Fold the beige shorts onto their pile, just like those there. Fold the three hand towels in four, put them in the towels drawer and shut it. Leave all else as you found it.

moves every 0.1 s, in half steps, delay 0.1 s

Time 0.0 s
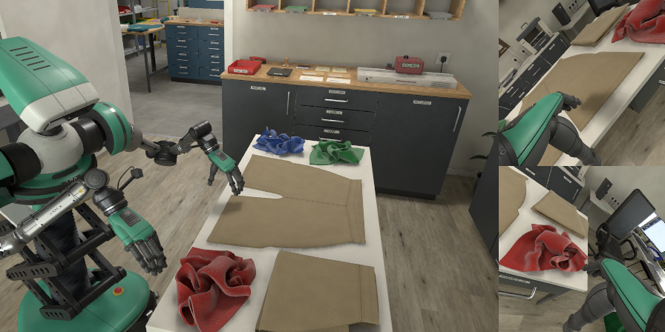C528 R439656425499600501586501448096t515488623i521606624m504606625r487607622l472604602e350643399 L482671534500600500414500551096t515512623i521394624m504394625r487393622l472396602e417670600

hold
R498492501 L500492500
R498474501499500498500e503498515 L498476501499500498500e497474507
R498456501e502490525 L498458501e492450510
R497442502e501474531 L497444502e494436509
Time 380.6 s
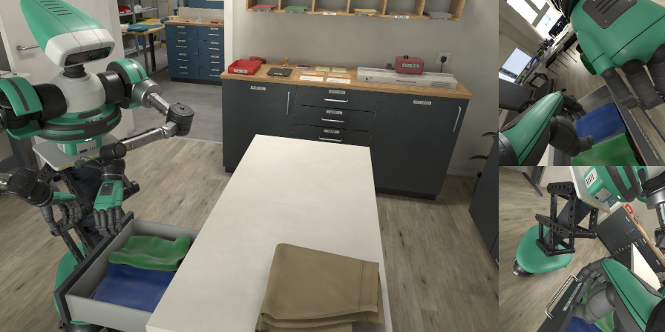C528 R369665467512599496504504600040t515519624i521574625m504574625r487575621l473577609e285607462 L405665466510599498504502600041t515481624i521426625m504425625r488425622l473423609e440619567

Re499520503
Re500528504
Re499528506
Re503526505
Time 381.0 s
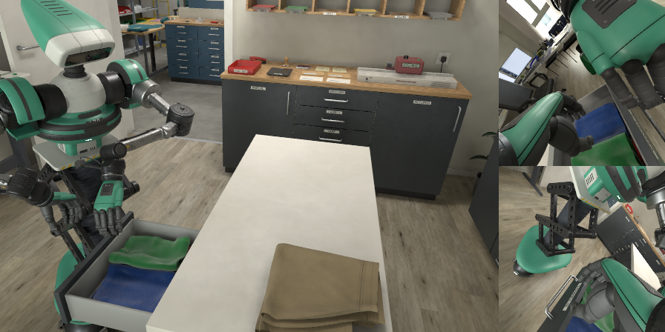C528 R368665468512599496504503600040t515519624i521574625m504574625r487575621l473577609e285612462 L405665466510599498504502600041t515481624i521426625m504425625r488425622l473423609e440619567

Re502530506
Re503534508
Re504538509
Re508544512
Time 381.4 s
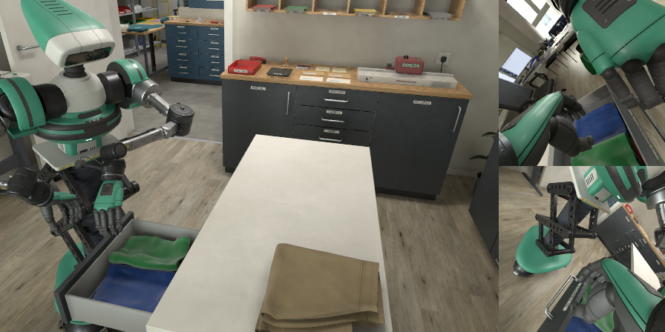C528 R368665467512599496504503600040t515519624i521574625m504574625r487575621l473577609e286619464 L405665466510599498504502600041t515481624i521426625m504425625r488425622l473423609e440619567

Re510550515
Re514556517
Rt500503500i500497500m500496500r500497500l500496500e515554519
R499500503500502500500t500505500i500495500m500495500r500496500l500494500 L502498503
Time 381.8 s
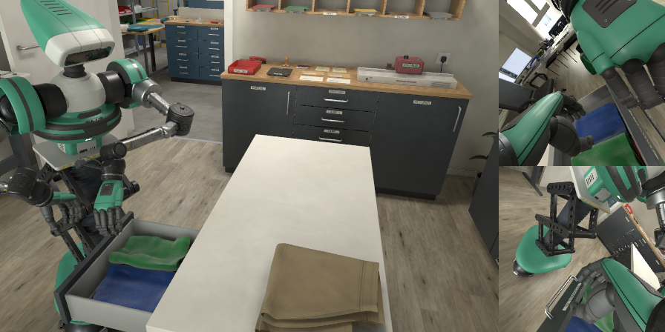C528 R368665468512599496504503600039t515520624i521574625m504573625r487574621l473576609e288630468 L405665466510599498504502600041t515481624i521426625m504425625r488425622l473423609e440619567

R499500503500506500500m500495500r500496500l500494500 L505494508
R499502506501510497500t500504500i500496500r500496500 L511492514500498500500
R497502507502516496500i500499500 L515490519
R497504509502522496500t501510498i499495499m500497499 L522488526499496498500
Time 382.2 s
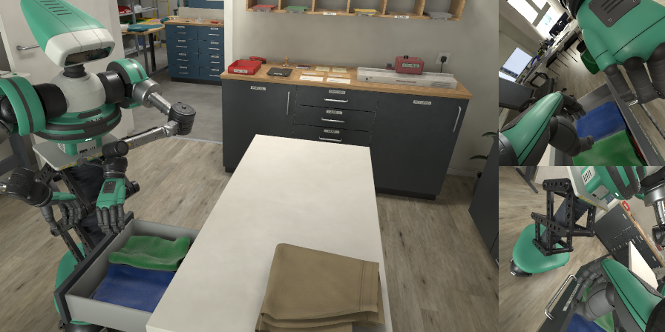C528 R368666468513599496512502599029t515525624i521568625m504568625r487569621l473570609e285630469 L407664469510599498503502600041t515481624i521426625m504425625r488425622l473423609e442619570

R495506510504526495500t500501500i500499500m500499500e463492517 L523484533499494498500
R494510513505530492500t500506499i500496500m500498500e456494524 L529482538500494500500
R494512516505534492500t499496501i500502500m500501500 L531482542500496500500
R494512516505534492500i500502500 L533482543500496500500
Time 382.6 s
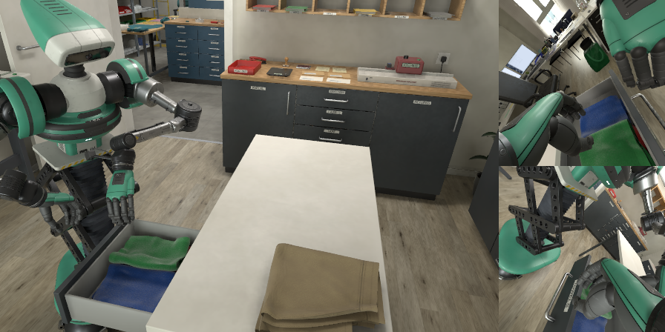C528 R367668471517598496534498594021t516530623i521565625m504567625r487568621l473570609e276628474 L413660477511599497499503600041t515481624i521426625m504425625r488425622l473423609e448618577

R494512513505534492500 L530482543499494498500
R496514512505534492500 L530482543499494498500
R496516512506534491500 L530484543500494500500
R494516513508534490500 L533484543500494500500e521488544
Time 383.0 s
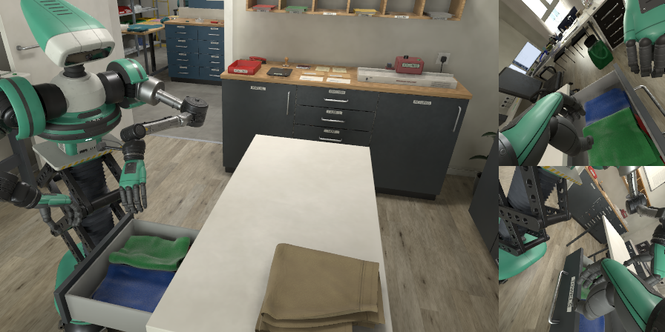C528 R366671474521598495556492582027t515526624i521568625m504568625r487568621l473570609e269633484 L420657486512599497495504600041t515481624i521426625m504425625r488425622l473423609e453617587

R494516513508532490500 L533484543500494500500e519486545
R496518512507532488500 L531484544500494500500
R496522512507532486500 L531482544499494498500
R494524513507532486500 L531484544499492498500
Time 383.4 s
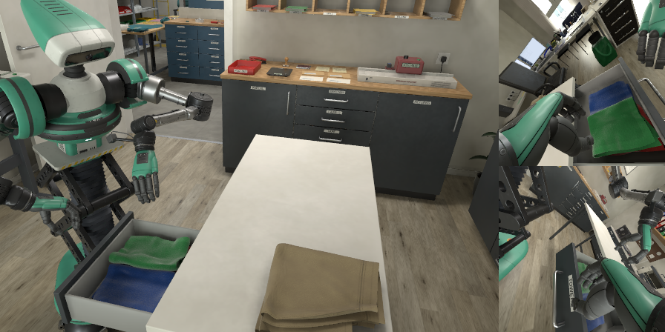C528 R365675476529596495574482565027t515526624i521568625m504568625r487568621l473570609e263641499 L427653495512599496491505599041t515481624i521426625m504425625r488425622l473423609e456615597

R494524513509530487500 L533484543500492500500
R496526512509530487500 L533486543500492500500
R498526511507532486500 L531486544500492500500
R497526509507532486500 L529488545500494500500
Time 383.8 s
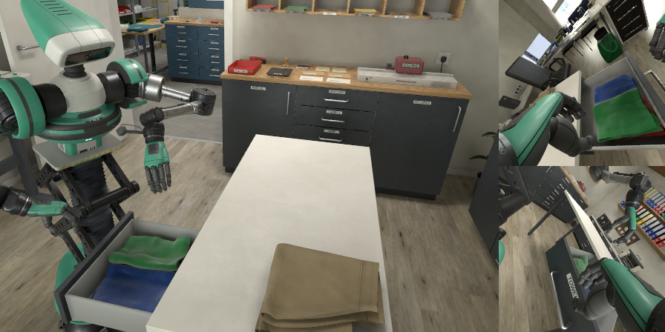C528 R365680479537593493584470545027t515526624i521568625m504568625r487568621l473570609e260645516 L434650505513599496484506599041t515481624i521426625m504425625r488425622l473423609e458614608

R498528511507532486500 L529488545500494500500
R499528510510530486500 L528490547500492500500e502484551
R501528509512530485500 L528490547500492500500
R502530506511528484500 L528490547500492500500
